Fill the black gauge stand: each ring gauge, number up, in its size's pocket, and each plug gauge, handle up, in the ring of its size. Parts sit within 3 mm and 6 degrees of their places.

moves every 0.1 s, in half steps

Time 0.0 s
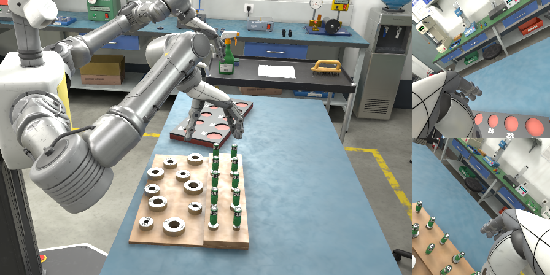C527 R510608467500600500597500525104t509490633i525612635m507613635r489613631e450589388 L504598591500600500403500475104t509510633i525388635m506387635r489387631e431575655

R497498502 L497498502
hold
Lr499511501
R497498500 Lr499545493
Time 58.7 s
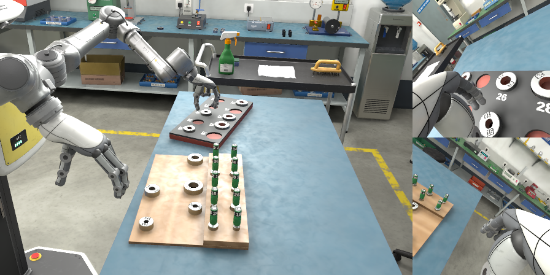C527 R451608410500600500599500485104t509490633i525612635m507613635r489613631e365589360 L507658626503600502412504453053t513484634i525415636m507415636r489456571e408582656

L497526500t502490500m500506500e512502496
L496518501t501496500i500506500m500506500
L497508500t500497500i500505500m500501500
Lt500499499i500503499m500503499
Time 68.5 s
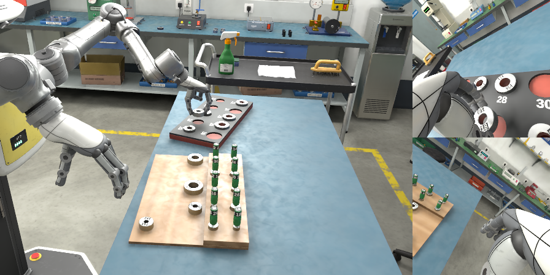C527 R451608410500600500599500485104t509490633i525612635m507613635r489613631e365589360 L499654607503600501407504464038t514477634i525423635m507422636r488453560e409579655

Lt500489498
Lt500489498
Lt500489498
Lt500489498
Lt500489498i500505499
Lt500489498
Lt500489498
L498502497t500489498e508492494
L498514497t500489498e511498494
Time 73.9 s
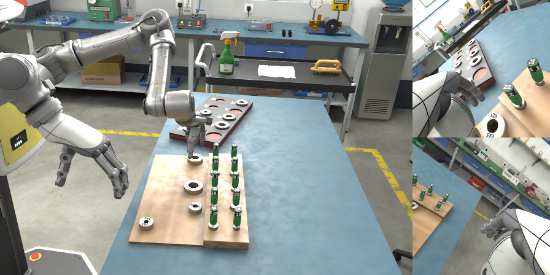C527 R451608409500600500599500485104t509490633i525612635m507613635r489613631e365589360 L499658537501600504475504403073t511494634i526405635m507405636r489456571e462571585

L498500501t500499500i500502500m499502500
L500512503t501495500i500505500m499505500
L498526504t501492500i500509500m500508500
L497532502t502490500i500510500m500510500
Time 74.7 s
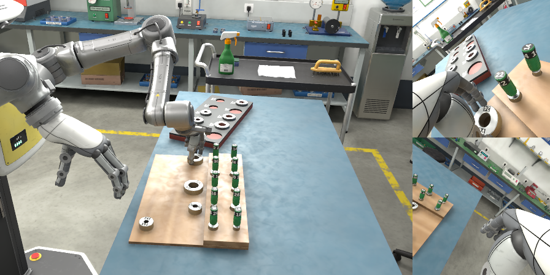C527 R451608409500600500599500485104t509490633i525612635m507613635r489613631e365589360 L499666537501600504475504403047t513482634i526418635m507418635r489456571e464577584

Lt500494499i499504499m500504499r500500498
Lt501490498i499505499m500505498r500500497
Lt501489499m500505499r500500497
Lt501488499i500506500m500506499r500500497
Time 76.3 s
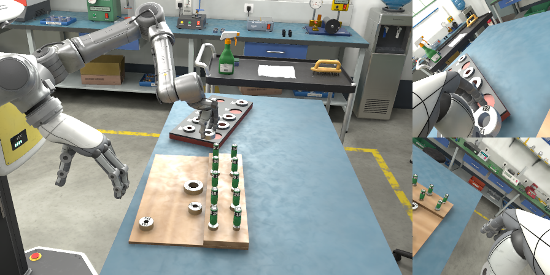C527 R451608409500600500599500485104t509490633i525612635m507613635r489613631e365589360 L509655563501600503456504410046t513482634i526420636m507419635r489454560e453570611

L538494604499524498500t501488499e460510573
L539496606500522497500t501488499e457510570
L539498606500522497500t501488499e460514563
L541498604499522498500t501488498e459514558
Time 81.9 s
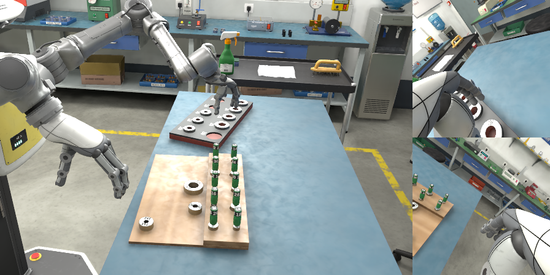C527 R451608409500600500599500485104t509490633i525612635m507613635r489613631e365589360 L525643587504600503435504424078t511496634i526402636m507402635r489457571e441568627

L469496388498482501500e549486426
L469498388498482501500
L467500390501482502500
L467500390501482502500
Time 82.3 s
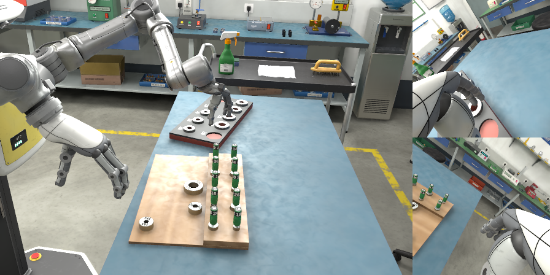C527 R451608409500600500599500485104t509490633i525612635m507613635r489613631e365589360 L518643564503600503446504416078t511496634i526402636m507402635r489457571e450565612

L467500390500482503500e541492404
L468500391498482501500e536492401
L468502391500482500500e533498398
L468504391500484500500e530506397
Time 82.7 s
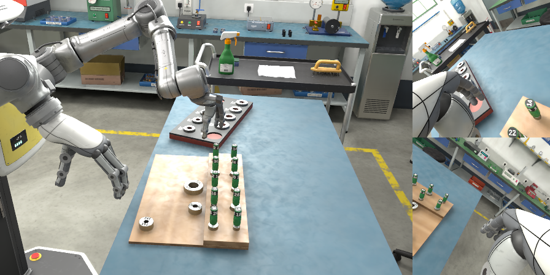C527 R451608409500600500599500485104t509490633i525612635m507613635r489613631e365589360 L511643541503600503457504410078t511496634i526402636m507402635r489457571e457564592

L468506391500484503500e526510395
L468508394500482503500e518510391
L468512394500482500500e507498380
L468516394500482500500e494488369
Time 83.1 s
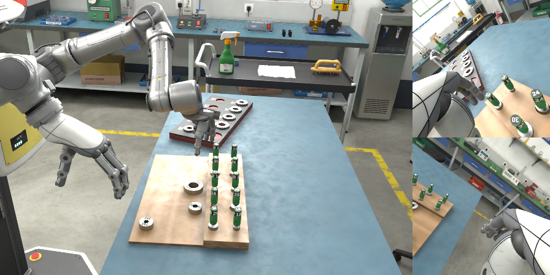C527 R451608409500600500599500485104t509490633i525612635m507613635r489613631e365589360 L506645521501600504467504406078t511496634i526402636m507402635r489457571e461564569

L469520396500482500500e487494370
L471530402498484501500e485510374
L475540414498486501500e484522389
L483544440499490498500e491532422
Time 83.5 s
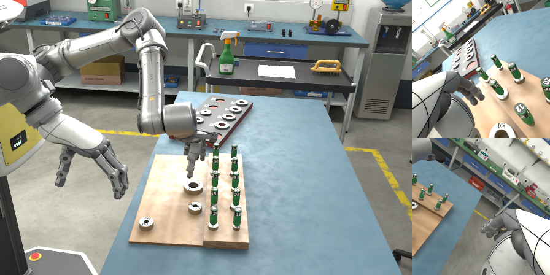C527 R451608409500600500599500485104t509490633i525612635m507613635r489613631e365589360 L500652500500600504479504402078t511496634i526402636m507402635r489457571e457564544

L489542468499494498500e499534456
L494526492e504526482
L497506500
hold
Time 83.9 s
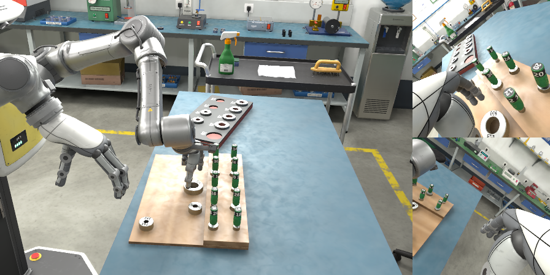C527 R451608409500600500599500485104t509490633i525612635m507613635r489613631e365589360 L499658496501600504482504402078t511496634i526402636m507402635r489457571e457569538

hold
hold
hold
L499500506
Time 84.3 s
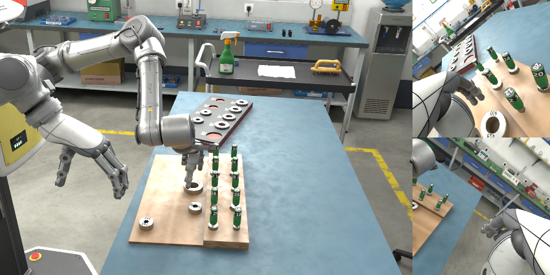C527 R451608409500600500599500485104t509490633i525612635m507613635r489613631e365589360 L499658495501600504482504402078t511496634i526402636m507402635r489457571e457568539

hold
hold
hold
L498512504t500499500i500501500m500502500
L498526504t501496500i500504500m500505500
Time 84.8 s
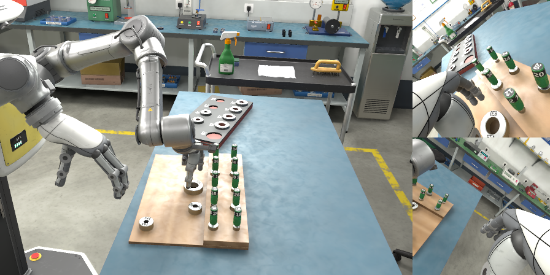C527 R451608409500600500599500485104t509490633i525612635m507613635r489613631e365589360 L499659496501600504482504402078t511496634i526402636m507402635r489457571e457569539

L498534504t501492500i500508500m500508500
L500530503t502490500i500510500m500510500
L498524501t502489500i500510500m500511500
L498518501t502491500i500505500m500505500
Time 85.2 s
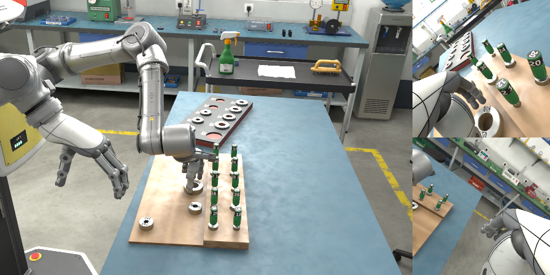C527 R451608409500600500599500485104t509490633i525612635m507613635r489613631e365589360 L499665496501600504482504402056t513486634i526413636m507414636r489457571e459573538

L497510502t500502500i500505500m500505500
Lt499500500i499501500m500502500
Lt500495499i499503499m500504499r500500498
Lt501489499i499504499m500505498r500500497
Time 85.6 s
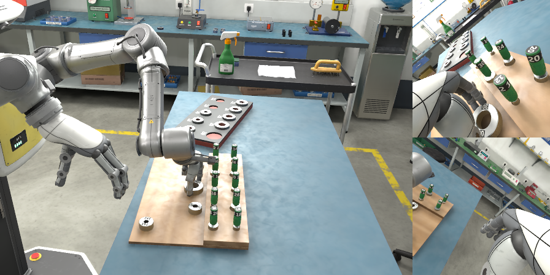C527 R451608409500600500599500485104t509490633i525612635m507613635r489613631e365589360 L499667496501600504482504402053t513485634i525416635m507417635r489457571e459574538

Lt500489499i500505500r500500497
Lt500488499i500507500m500507499r500500497
Lt500489499r500500497
Lt500488499r500500497
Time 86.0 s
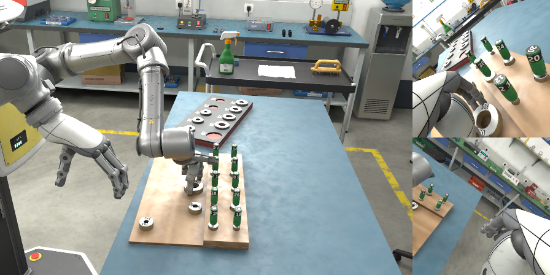C527 R451608409500600500599500485104t509490633i525612635m507613635r489613631e365589360 L499667496501600504482504402050t513484634i526417636m507418635r489457567e459574538

Lt500488499i499506499r500500497
L498494501t500488499r500499497
L498478504500502500500t500488499r500499497
L499456508500508500500t500488498
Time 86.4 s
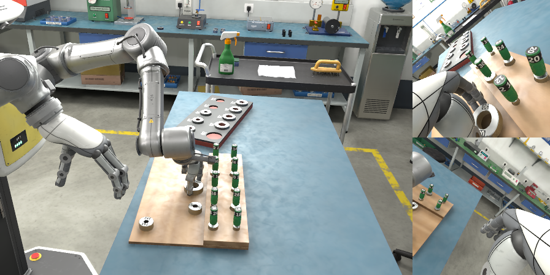C527 R451608409500600500599500485104t509490633i525612635m507613635r489613631e365589360 L499666496501600504481504402050t513485634i526418636m507418635r489456563e459573538

L502432526500518500500t500487498r500499498
L508418547500528500500t500487498e490434557
L511422572500534500500t500488499r500499499e490430580
L513436588500538500500t500488499r500498499e490440597
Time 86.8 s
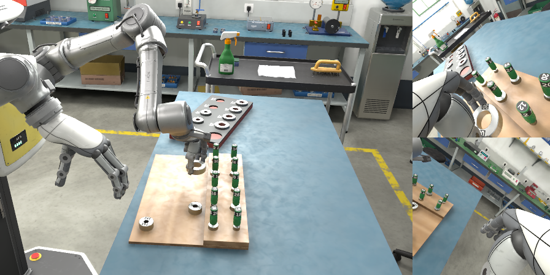C527 R451608409500600500599500485104t509490633i525612635m507613635r489613631e365589360 L500653502501600504467504406050t513484634i526418636m507418635r489455561e457560550

L517454600500538500500t500488499e490454610
L518466604500538500500t500487498e488466617
L518474607500538500500t500487498e484478619
L518480607500538500500t500487498e480486623
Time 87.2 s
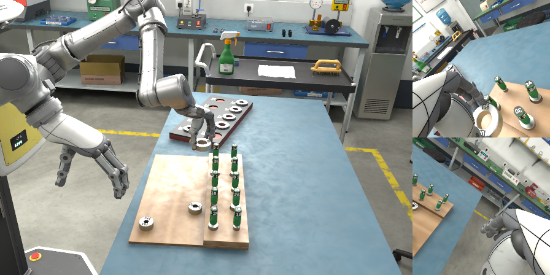C527 R451608409500600500599500485104t509490633i525612635m507613635r489613631e365589360 L505644525502600503439504421050t513484634i526418636m507418635r489453560e454552575

L519486608500538500500t500488498e474496622
L519490608500536500500t500488499e470504623
L518494611500536500500t500488499e462512623
L517498610500538500500t500488499e457518620
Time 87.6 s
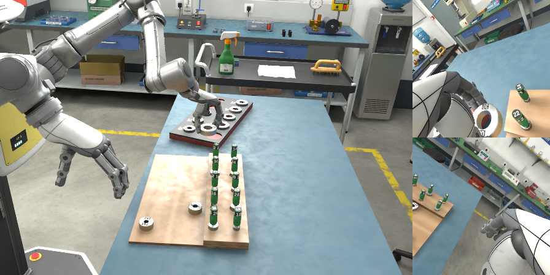C527 R451608409500600500599500485104t509490633i525612635m507613635r489613631e365589360 L509642548503600503420504440050t513485634i526418636m507418635r489453560e447552601

L517506610500538500500t500487498
L518512607500538500500t500487498e453552620
L517528600499536498500t500488498
L516542591499534498500t500488499
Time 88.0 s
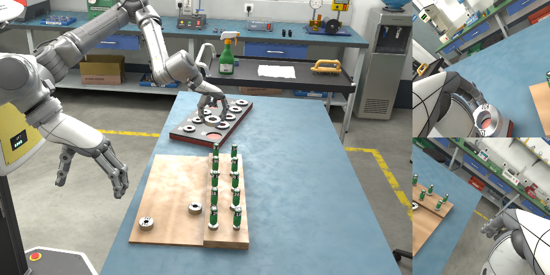C527 R451608409500600500599500485104t509490633i525612635m507613635r489613631e365589360 L513644567503600502408504461050t513484634i526418636m507418635r489453560e437560626

L510548560499526498500t500488499
L504544529499514498500t500488499
L499528508500506500500t500487498
Lt500488498
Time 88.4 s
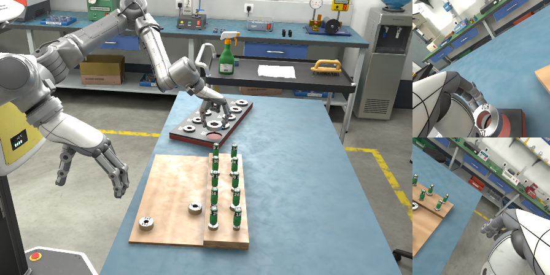C527 R451608410500600500599500485104t509490633i525612635m507613635r489613631e365589360 L515654578504600501403504477050t513484634i526418636m507418635r489453560e434567634

Lt500488498
Lt500488499
Lt500488499
Lt500488499
L499496498t500488499
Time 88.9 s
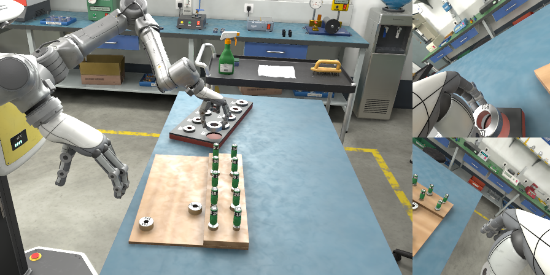C527 R451608410500600500599500485104t509490633i525612635m507613635r489613631e365589360 L515654578503600501403504477050t513485634i526418636m507418635r489453560e434567634

L500496497t500488498
Lt500488498
Lt500488498
Lt500488499
Lt500488499
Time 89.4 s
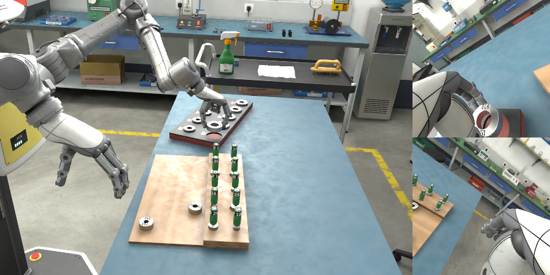C527 R451608409500600500599500485104t509490633i525612635m507613635r489613631e365589360 L515654577503600501403504477050t513484634i526418636m507418635r489453560e435567633

L496502501499500498500t500488499
L497512502497500500500t500488499
L497522502t500488499
L498524501t499488498
